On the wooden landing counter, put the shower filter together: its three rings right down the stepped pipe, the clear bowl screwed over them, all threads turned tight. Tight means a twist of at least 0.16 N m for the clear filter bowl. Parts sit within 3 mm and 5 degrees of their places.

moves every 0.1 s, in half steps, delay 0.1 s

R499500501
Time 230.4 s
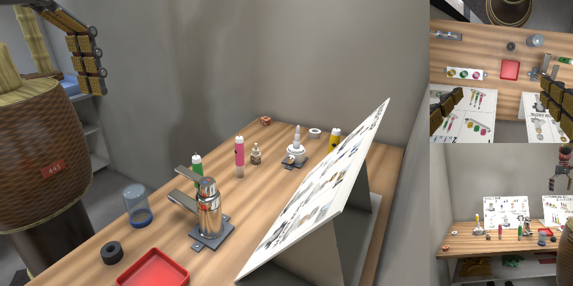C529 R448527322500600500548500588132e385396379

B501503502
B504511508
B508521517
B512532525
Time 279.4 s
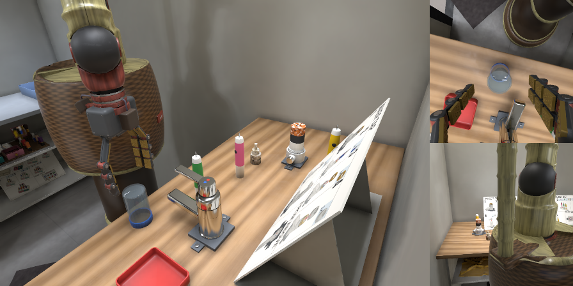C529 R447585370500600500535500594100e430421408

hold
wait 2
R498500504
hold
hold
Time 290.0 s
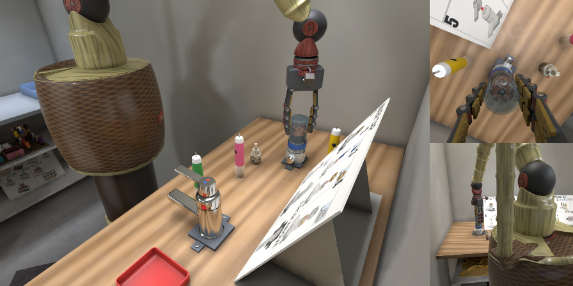C529 R560588427500600500401500511054e491442446

hold
R499504499
hold
hold
R499504499500522500500
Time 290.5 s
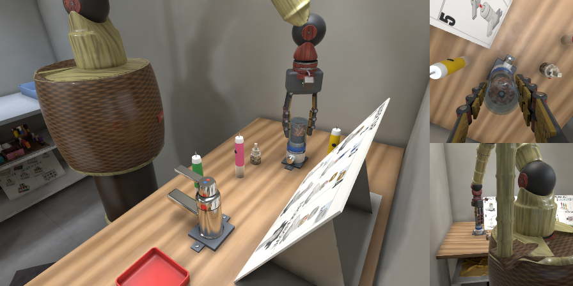C529 R560590428500600500401500511054e492444446

R499504499500548500500
R499504499500572500500
R499504499500592500500
R499504499500600500500
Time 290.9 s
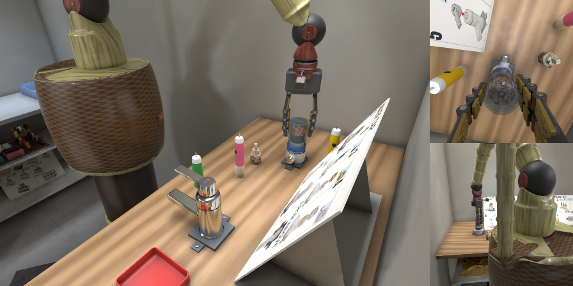C529 R560590428500600500409500541054e492444446

R500504497500602500500
R500504497500602500500
R500504497499602499500
R502504496499602499500
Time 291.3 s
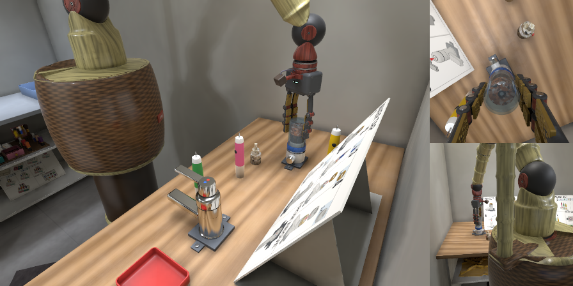C529 R559590428500600500462500592054e492444446

R502504496499602499500
R502504496499602499500
R502504496499602499500
R503504494497602500500
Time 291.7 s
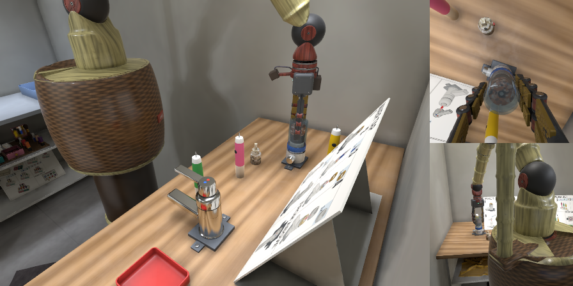C529 R559590428500600501536499593054e492444446

R502504493497602500500
R502504493497602500500
R500504494499602499500
R500504494497602500500
